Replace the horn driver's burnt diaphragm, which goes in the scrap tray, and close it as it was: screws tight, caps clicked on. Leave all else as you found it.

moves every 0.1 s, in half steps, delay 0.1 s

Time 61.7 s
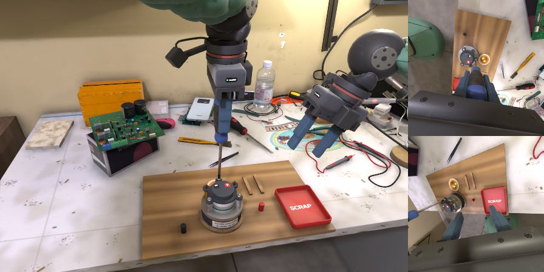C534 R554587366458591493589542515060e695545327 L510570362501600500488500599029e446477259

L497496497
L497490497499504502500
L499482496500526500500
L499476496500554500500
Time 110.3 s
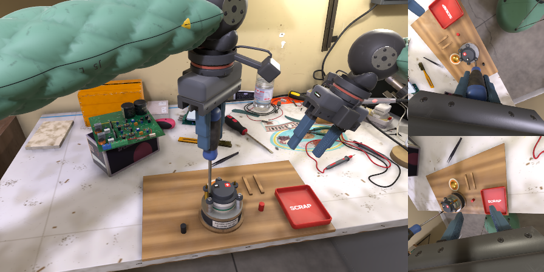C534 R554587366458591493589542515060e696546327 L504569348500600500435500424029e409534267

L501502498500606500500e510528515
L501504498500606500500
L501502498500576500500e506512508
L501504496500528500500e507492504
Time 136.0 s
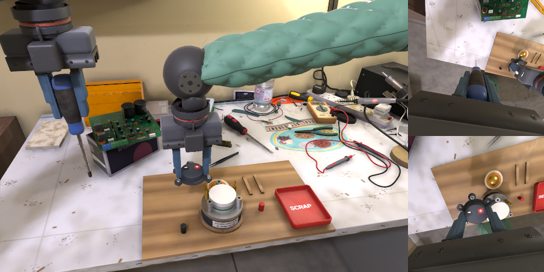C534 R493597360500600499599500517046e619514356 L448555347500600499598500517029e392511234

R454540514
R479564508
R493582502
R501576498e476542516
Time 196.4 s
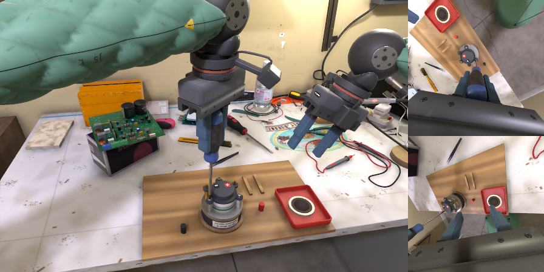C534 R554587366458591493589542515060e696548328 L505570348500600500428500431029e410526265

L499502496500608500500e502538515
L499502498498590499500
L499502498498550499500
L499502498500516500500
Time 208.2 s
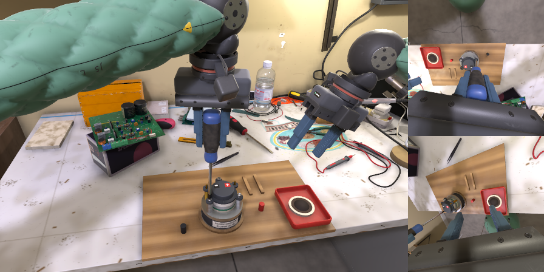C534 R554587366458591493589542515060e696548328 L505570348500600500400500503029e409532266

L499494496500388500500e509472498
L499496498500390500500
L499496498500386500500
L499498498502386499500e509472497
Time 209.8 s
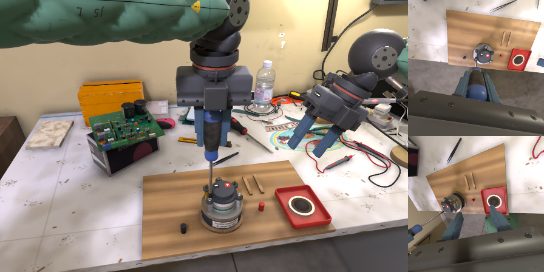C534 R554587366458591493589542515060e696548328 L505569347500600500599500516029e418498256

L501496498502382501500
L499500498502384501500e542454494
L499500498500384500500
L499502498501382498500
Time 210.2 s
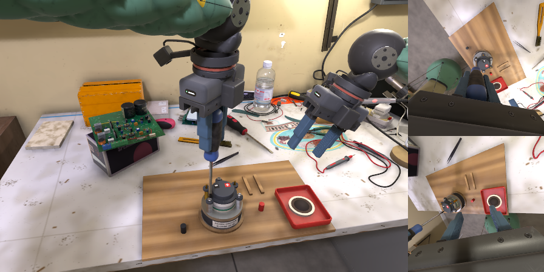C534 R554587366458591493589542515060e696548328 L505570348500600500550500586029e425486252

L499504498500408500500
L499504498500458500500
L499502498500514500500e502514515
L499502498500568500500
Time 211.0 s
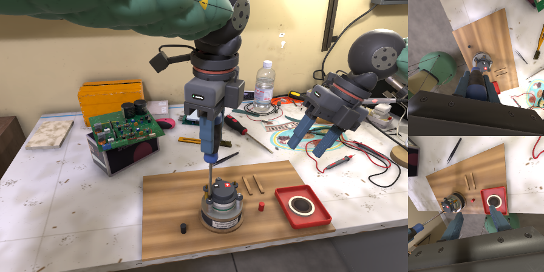C534 R554587366458591493589542515060e695548328 L505571348499600500551501586029e425487253

L499504496501612498500
L501504496500612500500
L501504498498614499500
L499504498499614498500e480564525
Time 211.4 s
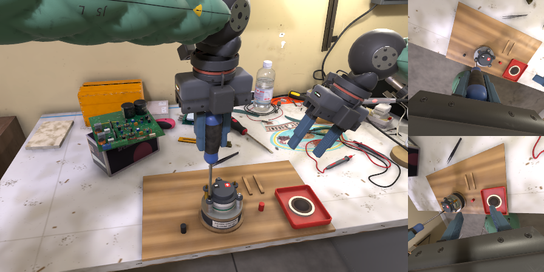C534 R554587366458591493589542515060e696548328 L505571347499600500598501521029e419497256

L497504495499612498500
L499506496501614498500
L499506496498616499500e488558526
L499506498498614499500
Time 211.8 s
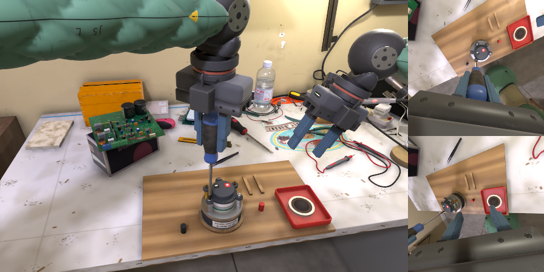C534 R554587366458591493589542515060e696548328 L505571347499600501581501441029e414508259

L499506496498616499500
L499506496498614499500e494554521
L499506496498590499500
L499506496498546499500
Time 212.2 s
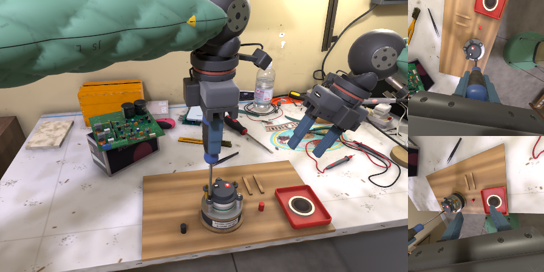C534 R554587366458591493589542515060e696548328 L505571347499600500511501401029e412517262

hold
hold
L499502496500502500500
L499498496498496499500
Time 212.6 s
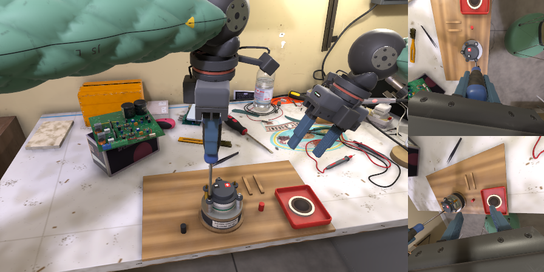C534 R554587366458591493589542515060e696548328 L505571347500600501494500400029e411518262

L499494498
L499486496500496500500
L499478496500482500500
L499470496500460500500
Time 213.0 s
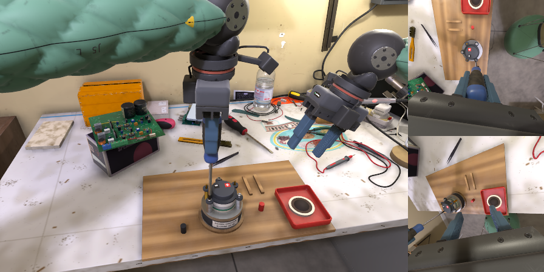C534 R554587366458591493589542515060e696548328 L505570348500600500497500400029e411518262

L505476497500428500500e516470501
L509482498500402500500e523460499
L515490500500394500500e527462502
L518496501502390501500e530462503
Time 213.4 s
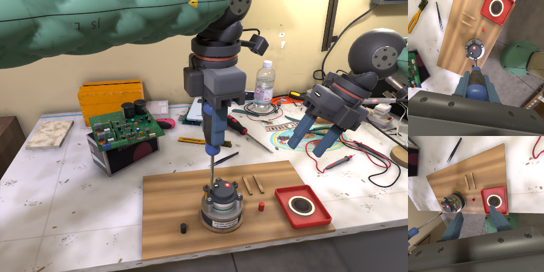C534 R554587366458591493589542515060e696548328 L506566347500600499546500411029e414510260

L519496499502386501500e534458504
L519496499502386501500e537458503
L521494500501388498500e541458504
L521496500501390498500e543458504
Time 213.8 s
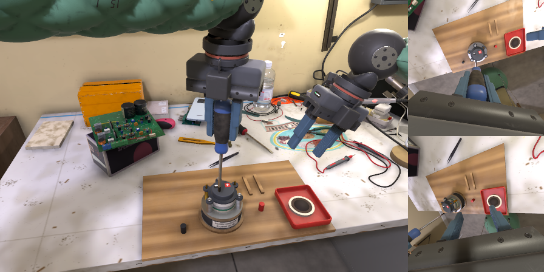C534 R554587366458591493589542515060e696548328 L510565348500600500597500475029e420500259

L518496501500388500500e547456504
L518496501500388500500
L518496501500388500500
L518496501502388501500
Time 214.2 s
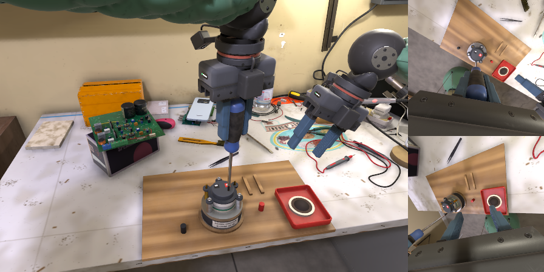C534 R554587366458591493589542515060e696548328 L515566349500600500583500556029e429488257

L519496499502390501500e565452498
L519496499500396500500e567454499
L515500500500418500500
L509506498500446500500
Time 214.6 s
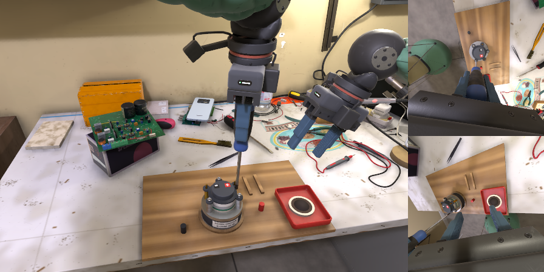C534 R554587366458591493589542515060e695548328 L519566350500600500514500599029e441476255

L502508499500470500500
L499506498
hold
L501498496
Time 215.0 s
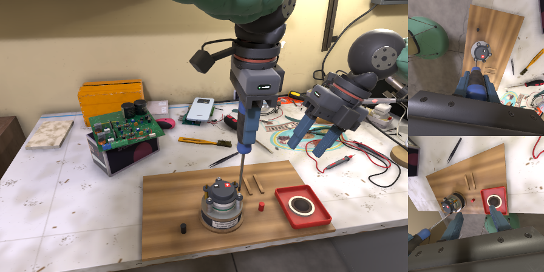C534 R554587366458591493589542515060e695548328 L520568350500600500488500599029e446473254

hold
hold
hold
hold
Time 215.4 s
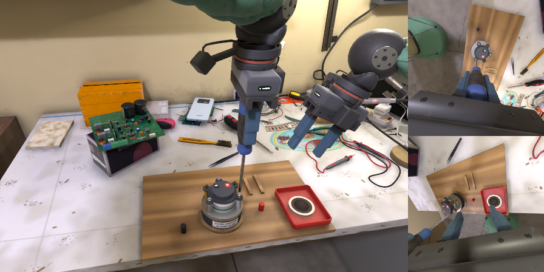C534 R554587366458591493589542515060e695548328 L520568350500600500488500599029e446473254

L499502496
L499506496
L499508496
L499508498500508500500
L499504498500548500500
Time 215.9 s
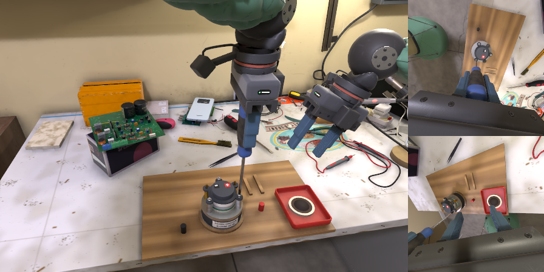C534 R554587366458591493589542515060e695548328 L520569350500600500488500599029e446474255

L499500496500592500500
L499502498501616498500
L497502497499618498500
L499500498499620498500e463572535
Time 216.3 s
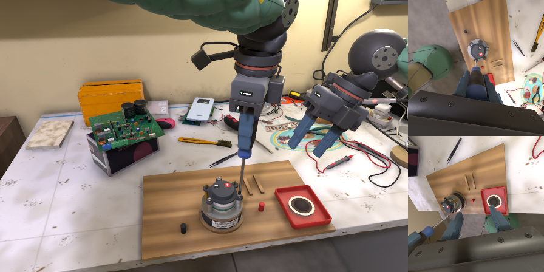C534 R554587366458591493589542515060e695548328 L520570350499600500545500589029e438482258

L499500498501616498500
L499502498500616500500
L499502498500616500500
L499502498499612498500e479562529
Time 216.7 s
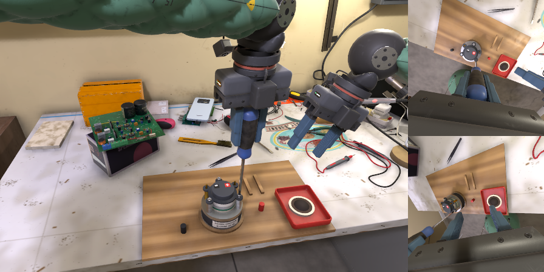C534 R554587366458591493589542515060e696548328 L520570350499600500598501521029e430495263

L499500498499614498500
L499502498498610499500
L499502498500612500500
L499502498500614500500e491556522
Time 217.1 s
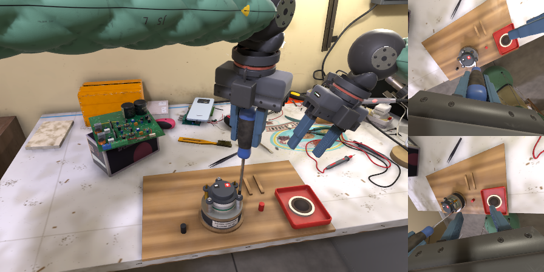C534 R554587366458591493589542515060e695547328 L520570350500600500581500441029e425506267

L499500498498612499500
L499500498498612499500
L499502496500614500500e496550522
L499502496500612500500
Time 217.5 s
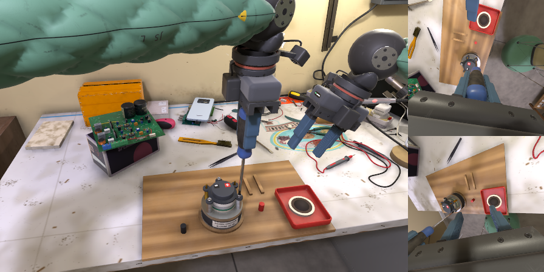C534 R554587366458591493589542515060e695548328 L520570350500600500508500400029e422516270

L499502496500612500500
L499502498498612499500e503546520
L499502498498614499500
L501502496498612499500
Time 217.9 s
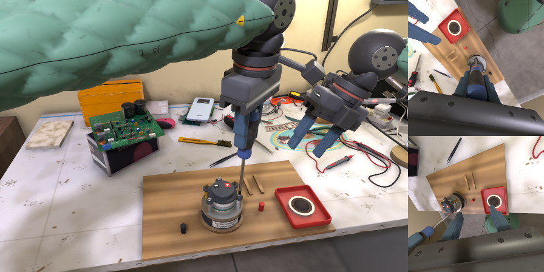C534 R554587366458591493589542515060e696548328 L520570350500600501430500429029e420524272

L501502496500612500500e507540519
L499502496500598500500
L499502498498556499500
L499500498498518499500
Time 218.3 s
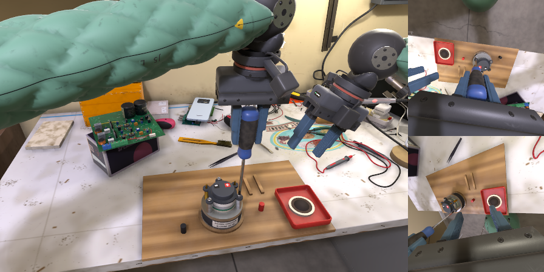C534 R554587366458591493589542515060e695548328 L520570350500600501400500501029e420531274

hold
hold
L499494496
L499486496500492500500
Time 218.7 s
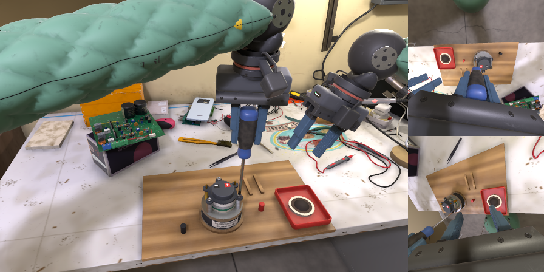C534 R554587366458591493589542515060e696548328 L520570350500600500400500509029e420531275

L499486498500452500500
L499492498500410500500e509476498
L501496496500392500500e509472497
L501496498500388500500
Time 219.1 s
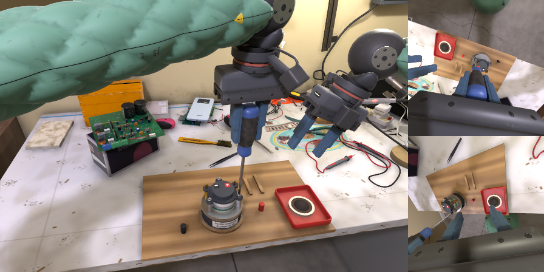C534 R554587366458591493589542515060e696548328 L520569350500600500407500463029e420528274

L499496498500390500500
L499496498502388501500e508470494
L499496496502388501500
L499496496501388498500
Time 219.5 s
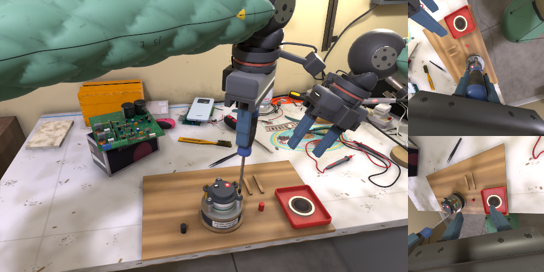C534 R554587366458591493589542515060e696548328 L520569350500600500466500406029e421520272

L499496498501390498500e516468496
L499496498500386500500
L499494496500388500500
L499496496502388501500e519462493
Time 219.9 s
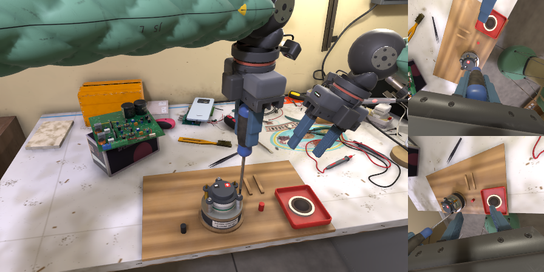C534 R554587366458591493589542515060e696548328 L520569350500600500547500412029e423511269

L499498498502386501500
L499496498500386500500
L499496496500386500500e527460493
L499496498500388500500
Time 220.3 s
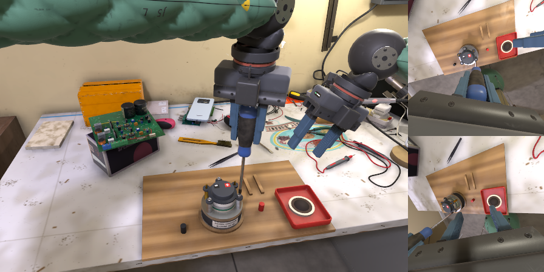C534 R554587366458591493589542515060e696548328 L520569350500600500598500479029e426502265

L501496498500390500500e534456491
L499496498500386500500
L499494496502382501500
L501496496502384501500
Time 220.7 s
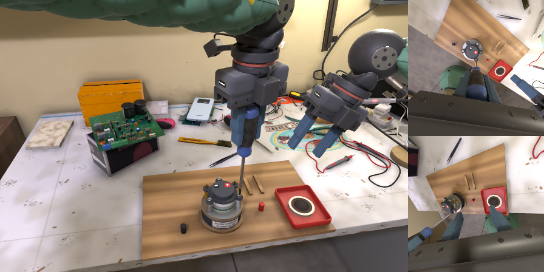C534 R554587366458591493589542515060e696548328 L520569350500600500580500561029e432490261

L501498498500384500500e552452493
L499502498500380500500
L499502498500398500500
L499504498500442500500
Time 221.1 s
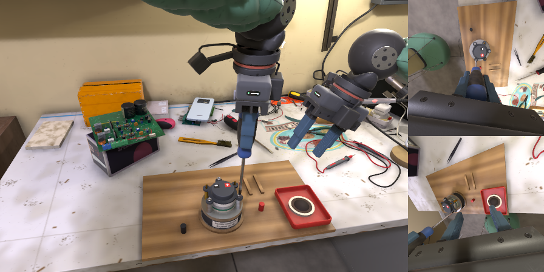C534 R554587366458591493589542515060e695548328 L520570350500600500504500600029e442477256

L499502498500496500500
L499502498500558500500
L499502498500600500500
L499502498501616498500
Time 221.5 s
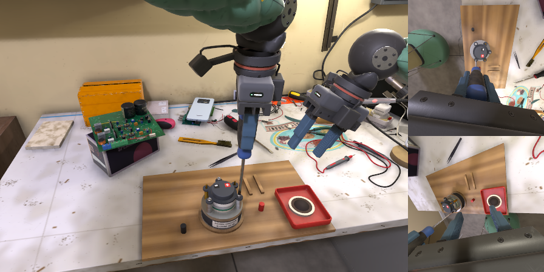C534 R554587366458591493589542515060e695547328 L520570350499600500518500598029e443477256

L499502498499620498500e458572536
L499502496501620498500
L499502496501622498500
L499502498501620498500
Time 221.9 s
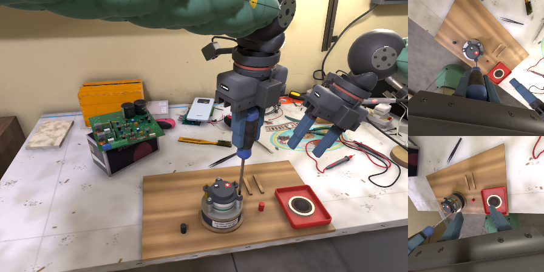C534 R554587366458591493589542515060e695548328 L520570350499600500587500549029e433489261

L499502498498616499500e478566531
L499502498498612499500
L499502498501614498500
L499502498499614498500e484562526
